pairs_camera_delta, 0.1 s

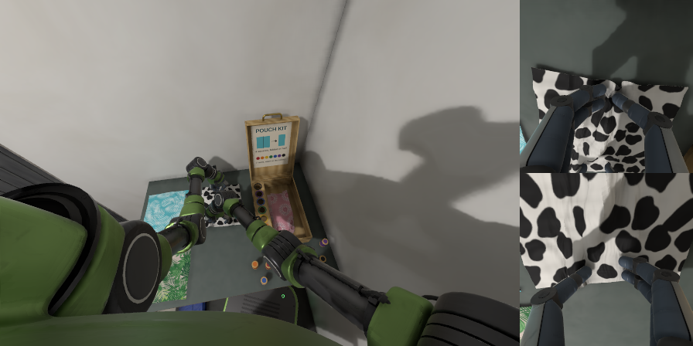R -210 248 927, 2 58 82, 99 -13 7, 40, tips 0 -30 146, 12 25 146, -12 29 147. L -234 92 1037, -2 58 81, 99 -11 10, 9, tips 0 17 145, 12 -9 146, -12 -9 146. Base. Camera 918, 0 -58 -82

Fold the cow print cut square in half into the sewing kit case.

R: position x=+2 y=-4 z=-3 rotation rx=+0.3 ry=-0.3 rz=+0.2 grip=+41 thumb thumb_x=+0 thumb_y=-28 thumb_z=-3 index index_x=+0 index_y=+15 index_z=+0 middle middle_x=+0 middle_y=+13 middle_z=-1 | L: position x=+2 y=-3 z=-5 grip=+53 thumb thumb_x=+0 thumb_y=+26 thumb_z=+1 index index_x=+0 index_y=-29 index_z=+1 middle middle_x=+0 middle_y=-27 middle_z=+1 | base forward=+0 left=+0 turn_left=+0.0
